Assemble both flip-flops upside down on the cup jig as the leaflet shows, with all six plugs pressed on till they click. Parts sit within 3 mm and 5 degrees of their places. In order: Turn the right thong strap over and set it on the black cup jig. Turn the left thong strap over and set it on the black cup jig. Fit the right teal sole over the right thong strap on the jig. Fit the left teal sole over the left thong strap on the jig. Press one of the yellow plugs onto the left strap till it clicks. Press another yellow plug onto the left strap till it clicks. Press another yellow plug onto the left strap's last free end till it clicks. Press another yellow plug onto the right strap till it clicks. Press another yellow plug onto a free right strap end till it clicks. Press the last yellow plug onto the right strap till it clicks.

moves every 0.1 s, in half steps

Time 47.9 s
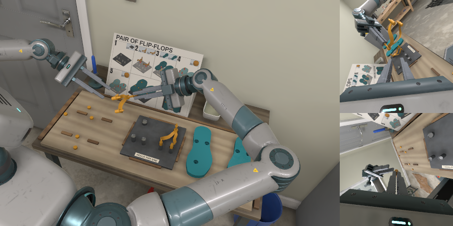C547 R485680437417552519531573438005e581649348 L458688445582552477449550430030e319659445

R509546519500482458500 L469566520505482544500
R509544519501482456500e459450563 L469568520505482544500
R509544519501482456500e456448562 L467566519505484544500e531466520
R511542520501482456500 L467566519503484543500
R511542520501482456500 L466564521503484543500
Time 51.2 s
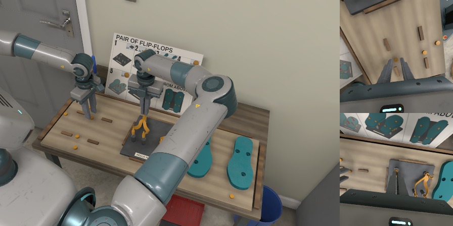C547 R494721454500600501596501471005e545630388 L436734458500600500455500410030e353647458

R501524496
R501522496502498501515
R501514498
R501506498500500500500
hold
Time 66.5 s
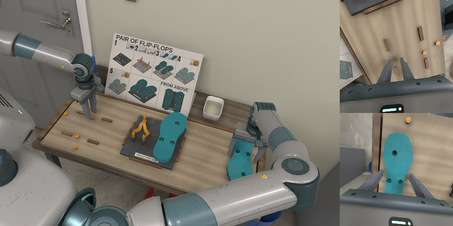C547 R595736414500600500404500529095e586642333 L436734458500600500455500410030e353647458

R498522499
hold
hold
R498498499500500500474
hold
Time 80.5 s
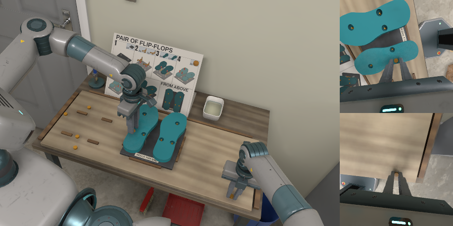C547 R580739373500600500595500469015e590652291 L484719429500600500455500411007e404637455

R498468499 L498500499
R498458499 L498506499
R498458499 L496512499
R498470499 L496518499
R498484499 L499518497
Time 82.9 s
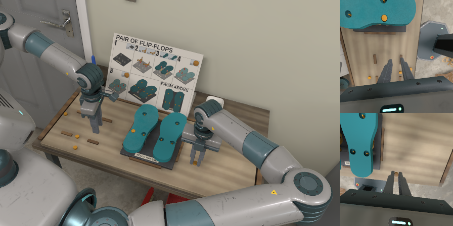C547 R542721397500600500595500469015e587640327 L446723431500600500489500401029e368638459

R391478567 L381546505500468500500
R391478567 L401548503499474502500
R391478567 L427546500499482502500
R393480567e438478617 L458532500
R393480567
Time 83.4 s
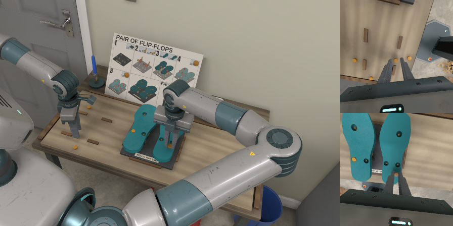C547 R518716412500600499595500469015e577635352 L427733431500600500506500400029e349644457

R393480567 L494504498
R396486564
R410498554
R428510543
R459512525
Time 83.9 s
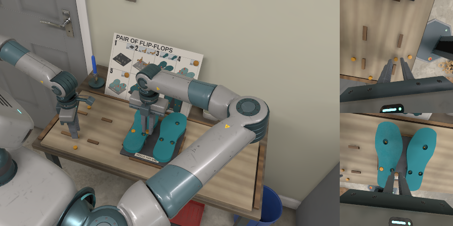C547 R497715425500600499595500469015e562633373 L426734431500600500506500400029e348645457

R482506509
hold
hold
hold
hold
hold
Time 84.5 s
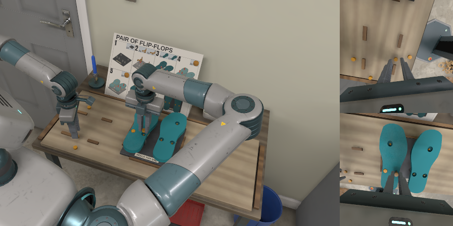C547 R495716426500600500595500469015e561633375 L426734431500600500506500400029e348645457

L501498498
R501498496e495494503 L503498499
hold
hold
hold
R501512498 L501500498500508500500
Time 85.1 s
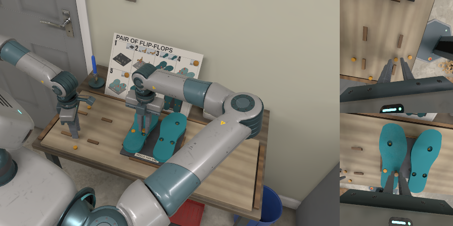C547 R495716426500600500595500469015e561632374 L426734432500600500506500400029e349645457

R498524499 L501502498500518500500
R498530499 L500504500500528500500
R498526499 L500506500500532500500
R501516498 L500506500500532500500
L499508497500526500500e502500501
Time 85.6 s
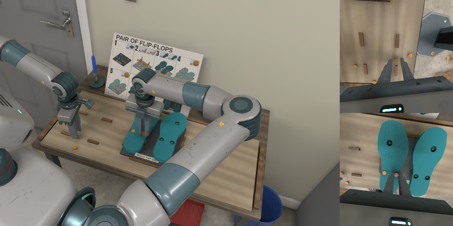C547 R495721427500600500595500469015e561635375 L426735432500600500488500401029e349646457

L501516498500516500500
R499498497501500498510 L501522498500508500500
L500518500
L500510500
hold
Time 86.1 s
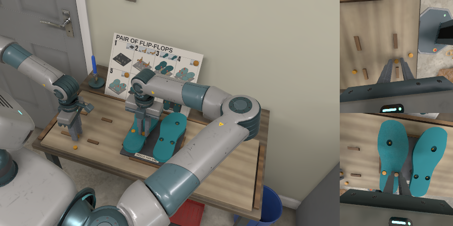C547 R495721427501600500595499469024e560636376 L426739432500600500480500402029e349647458

R501498496
hold
hold
R501492498
R499484497 L499498497500500500471
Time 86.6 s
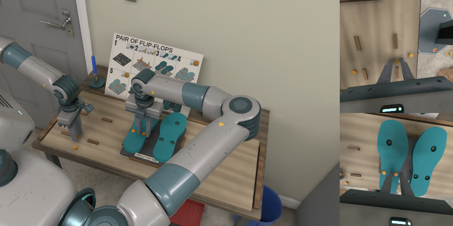C547 R495721426501600500595499469025e560635375 L426739432500600500480500402029e349647458

hold
R499490497
hold
R501498498500500500482
hold
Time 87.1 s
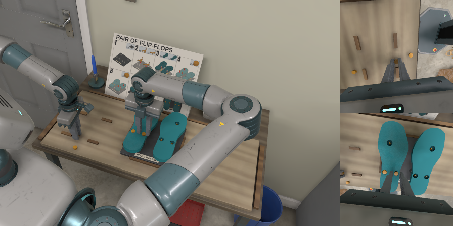C547 R495719426501600500595499469014e560634375 L426739432500600500480500402015e349647458

hold
hold
hold
R501506498
R501512498 L501496498
R501518498 L501484498
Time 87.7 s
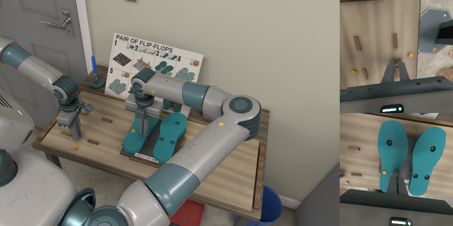C547 R495721426501600500595499469003e560635375 L426739432500600500480500402015e349647458

R499518497 L501470498
R499514497 L501460498
L501458498
L501470498500500500500
hold
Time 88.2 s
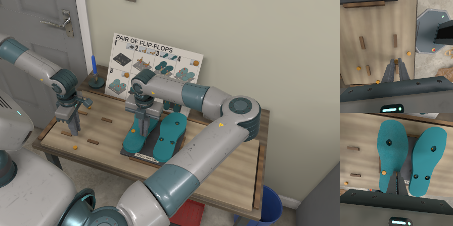C547 R495721426501600500595499469003e560636376 L426732432500600500480500402015e348643457

hold
L500498500
hold
R499508497 L504496501
R501486496 L523482507
R510460495 L550464514
R538438485e527464460 L583456524e576466511
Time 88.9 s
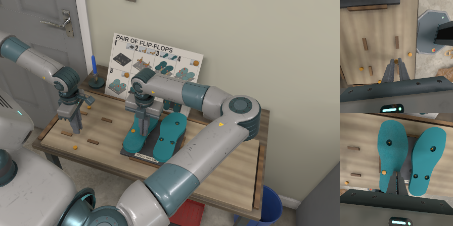C547 R495719426501600500595499469003e561635375 L430729433500600500480500402015e351642457

R573430473502500501540e546464435 L606456529
R604446461502500501540e563478413 L621460534
R618468457499500502540e567498406 L627464535
R624484457497500501536e563508405 L627468537
R624490457498500499500e557512405 L627470537
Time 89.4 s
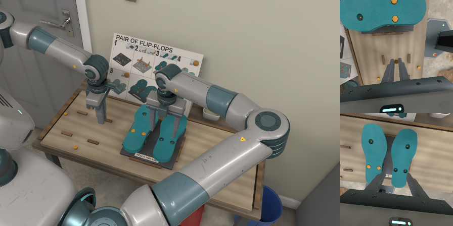C547 R516709420500600500595500469080e573631357 L455721441499600499480499402015e374635459

R622492456e550512407 L627470537
R622492456 L625470537
R625492455 L625470537
R624494457 L622476538
R624494457 L607490533
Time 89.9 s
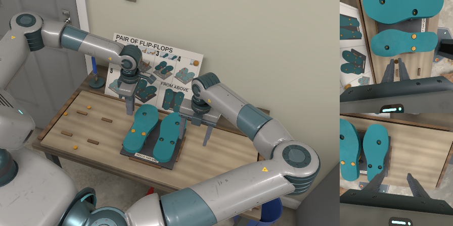C547 R544708411500600500595500469080e584634335 L482715450499600499480499402015e399635456

R622492458e522512421 L584502526
R622492458 L549508517
R617490459
R604492463
R585492470
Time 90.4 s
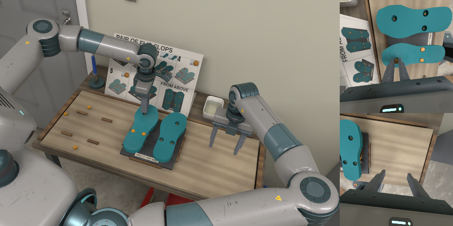C547 R570707402500600500595500469080e588638319 L494715454500600500480500402015e409637454

R552496481
R524496491
hold
hold
hold
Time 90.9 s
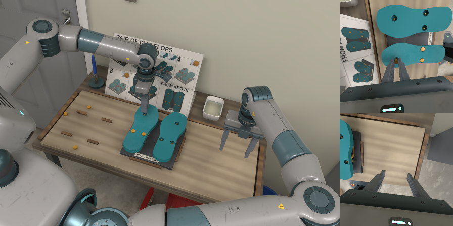C547 R577706400500600500595500469080e589639315 L494715454500600500480500402015e409637454

hold
hold
R496498499
R494496500 L496498499
hold
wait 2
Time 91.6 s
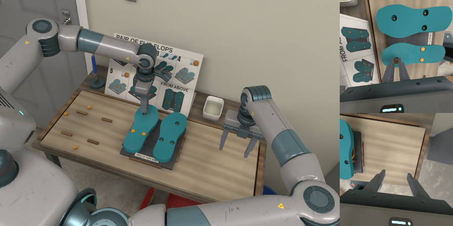C547 R577706400500600500595500469080e589638315 L494715454500600500480500402015e409637454

hold
L499510497
L499522497
L499530497
L498526499500500500510
L496516499
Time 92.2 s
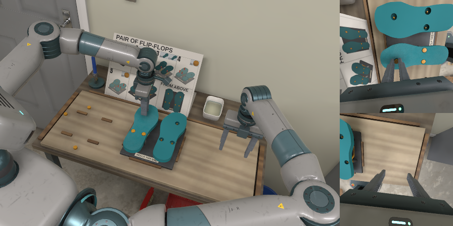C547 R577706400500600500595500469080e589638315 L494720453500600500480500402016e409640454

hold
hold
hold
L498490499
L498484499501500498482
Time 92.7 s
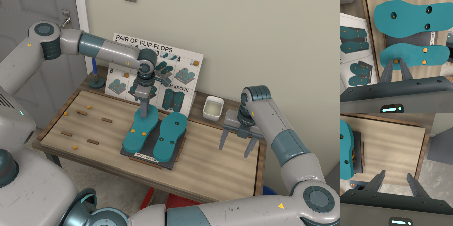C547 R577706400500600500595500469080e589638315 L494720453500600500480500402022e409640454

L498484499
hold
L498496499500500500500
hold
L499504497
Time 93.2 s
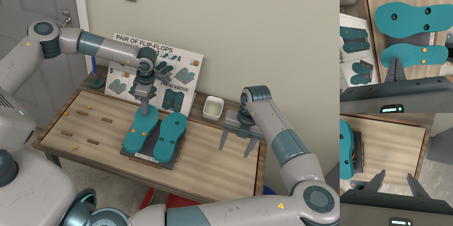C547 R577706400500600500595500469080e589638315 L494719454500600500480500402003e409639454

L497512497
L496518499
L496518499
L498512499
hold
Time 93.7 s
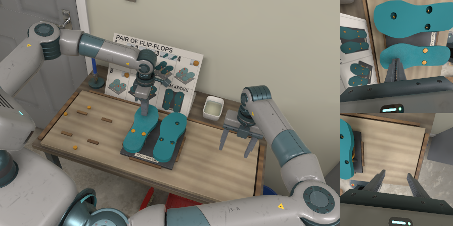C547 R577706400500600500595500469080e589638315 L494721453500600500480500402003e409640454

hold
L494482498
L485458493
R498498499 L453446477
L418456455500500500526e431460514
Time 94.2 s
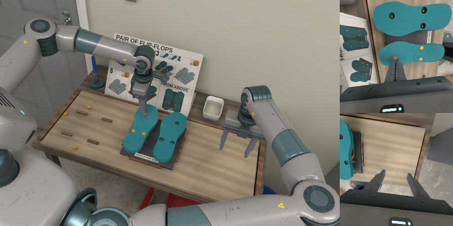C547 R577706400500600500595500469080e589639316 L490715451500600500480500402003e407637455

L390486443
L379510437
L379528437
L380534435
L380536435
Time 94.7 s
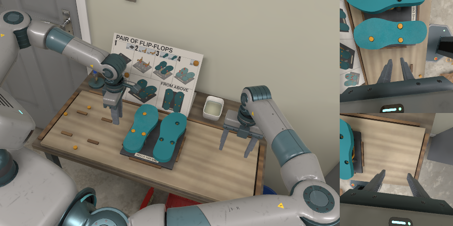C547 R577706400500600500595500469080e589638315 L465719438501600501480501402029e386634458

L378534435
L378534435e415514505
L378536435e420514500
L380538435
L386540437
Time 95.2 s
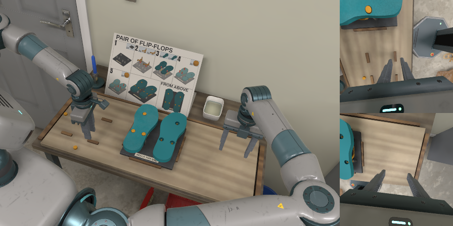C547 R577706400500600500595500469080e589638315 L440727424501600501480501402029e367637459

L403544449
L425544460
L455532476
L479516487
hold
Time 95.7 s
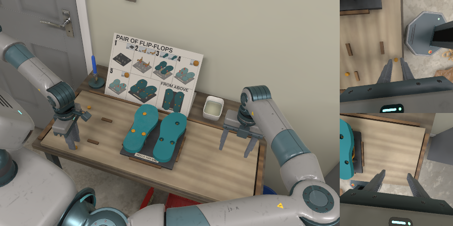C547 R577706400500600500595500469080e589638316 L428734417500600500480500402029e357644459

hold
hold
L496510501
L495522503
L497528503e504518501
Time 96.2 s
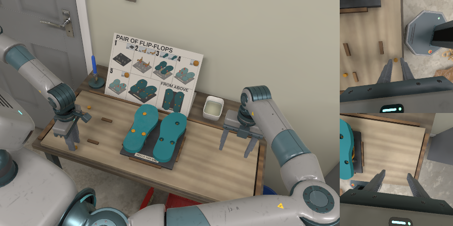C547 R577706400500600500595500469080e589638316 L427736418500600500480500402029e357645459

L497524501
L498516499
hold
hold
L498498499500500500471
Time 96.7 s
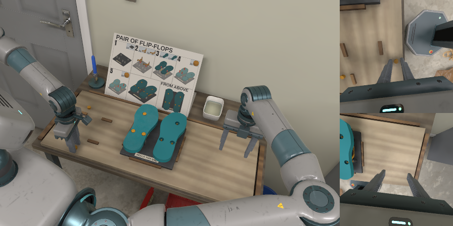C547 R577706400500600500595500469080e589638316 L427739418500600500480500402025e357647459

hold
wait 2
L500494500
L500474500501498498500
L506448500
L528422498500494500500
